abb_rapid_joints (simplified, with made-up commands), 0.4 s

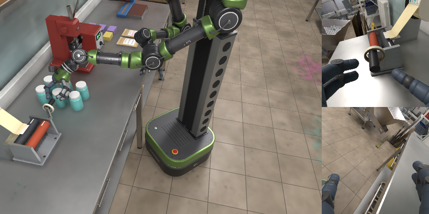R joints -10 -33 140 46 -107 0, 283 -15 86, 43 75 -50, 84 -13 53, 126, tips 0 -75 146, 12 74 147, -12 74 147. L joints -31 48 48 -38 -47 137, 820 -26 161, 64 65 -41, 57 -76 -31, 53, tips 0 35 133, 12 -35 134, -12 -35 135. Torso joints 621. Camera 905 896 980, -42 -55 -72, -83 56 6
T_ROB_R: MoveAbsJ [-10.2,-32.9,140.5,46.0,-107.5,0.2], v10, fine, tool0;
T_ROB_R: g_MoveTo 126.1;
T_ROB_R: Set_thumb [0.0,-74.9,145.6];
T_ROB_R: Set_index [11.5,73.7,146.7];
T_ROB_R: Set_middle [-11.5,73.7,146.7];
T_ROB_L: MoveAbsJ [-31.3,47.9,47.7,-37.9,-47.3,137.2], v10, fine, tool0;
T_ROB_L: g_MoveTo 53.2;
T_ROB_L: Set_thumb [0.0,35.5,133.1];
T_ROB_L: Set_index [11.5,-34.7,134.5];
T_ROB_L: Set_middle [-11.5,-34.9,135.0];
Set_torso [621.1];

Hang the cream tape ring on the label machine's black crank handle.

T_ROB_R: MoveAbsJ [-10.2,-32.8,140.4,46.0,-107.5,0.3], v10, fine, tool0;
T_ROB_R: Set_thumb [0.0,-74.8,145.6];
T_ROB_R: Set_index [11.5,73.6,146.7];
T_ROB_R: Set_middle [-11.5,73.6,146.8];
T_ROB_L: MoveAbsJ [-36.2,45.2,55.0,-39.4,-54.0,138.3], v150, fine, tool0;
T_ROB_L: g_MoveTo 53.3;
T_ROB_L: Set_thumb [0.0,35.8,133.4];
T_ROB_L: Set_index [11.5,-34.9,134.6];
T_ROB_L: Set_middle [-11.5,-34.8,135.2];
